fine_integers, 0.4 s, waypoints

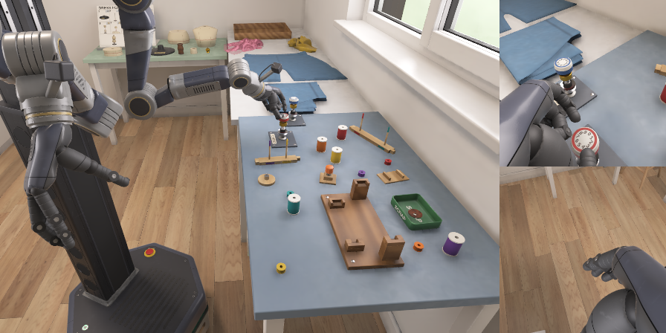R 347 -275 255, 52 20 -83, -15 -94 -32, 96, tips 15 -12 123, 21 106 124, 4 106 125, -13 107 122, -28 104 102. L 414 457 95, 51 6 -86, 11 -99 0, 20, tips 17 -23 107, 17 -72 107, 6 -44 74, -10 -40 66, -21 -39 60. Base. Camera 713 -522 591, -33 75 -57, 92 40 -1
34691,-27454,25452,-27508,3339,-7532,9600,1494,-1204,12306,2111,10565,12424,395,10632,12532,-1255,10668,12163,-2815,10436,10223,41388,45657,9537,-29949,-1633,-8250,1960,1667,-2309,10736,1669,-7179,10730,632,-4359,7383,-958,-4029,6592,-2117,-3890,5955,0,0,0

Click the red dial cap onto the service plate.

34700,-27443,25442,-27507,3339,-7531,9600,1492,-1201,12307,2112,10562,12425,393,10631,12533,-1256,10666,12164,-2816,10434,10224,40730,45405,8548,-30003,-1439,-8245,2022,1704,-2250,10630,1649,-7209,10722,646,-4363,7415,-959,-4029,6621,-2097,-3895,5986,18,-9,0
